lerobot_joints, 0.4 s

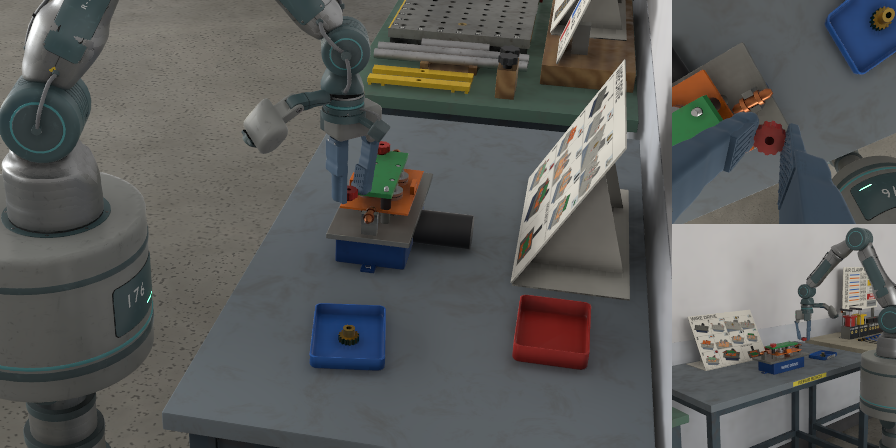R joints -16 21 117 0 42 -122, 475 132 148, 0 0 -100, -67 -75 0, 26. Torso joints 208. Base. Camera 867 -1450 941, -22 86 -46, 97 25 2
{"j1.pos": -16.4, "j2.pos": 20.8, "j3.pos": 117.2, "j4.pos": 0.2, "j5.pos": 41.7, "j6.pos": -122.0, "grip.pos": 29, "t1.pos": 208.4, "forward.pos": 0.0, "left.pos": 0.0, "turn_left.pos": 0.0}

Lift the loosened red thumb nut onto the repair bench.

{"j1.pos": -12.0, "j2.pos": 21.6, "j3.pos": 130.1, "j4.pos": -0.4, "j5.pos": 28.4, "j6.pos": -83.2, "grip.pos": 0, "t1.pos": 208.4, "forward.pos": 0.0, "left.pos": -0.2, "turn_left.pos": 0.0}
